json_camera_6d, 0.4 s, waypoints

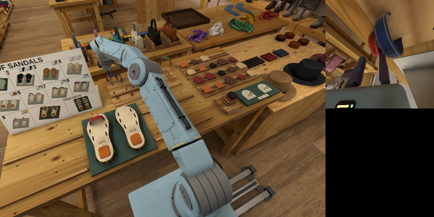R -309 -205 906, -11 44 89, 4 90 -44, 33. Base. Camera 626, 0 -64 -77
{"arm": {"position": [-0.309, -0.205, 0.906], "rotation": [0.993, 0.012, 0.122, 0.043, 0.897, -0.439], "gripper": 0.033}, "base": [0.000, 0.000, 0.000]}

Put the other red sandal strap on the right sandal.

{"arm": {"position": [-0.313, -0.195, 0.935], "rotation": [0.993, 0.027, 0.117, 0.027, 0.898, -0.438], "gripper": 0.033}, "base": [0.000, 0.000, 0.000]}
